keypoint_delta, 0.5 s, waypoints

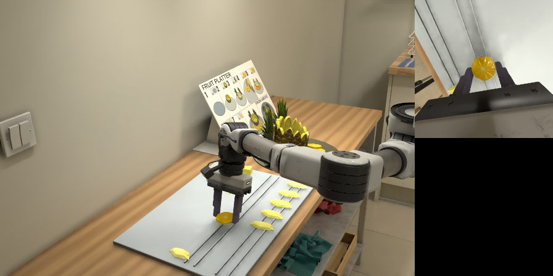R 24 668 1034, -13 98 -18, -80 0 60, 51. Base. Camera 718, -2 39 92, 100 4 0

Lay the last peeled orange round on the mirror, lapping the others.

R624485643501498496508502490 B500500500
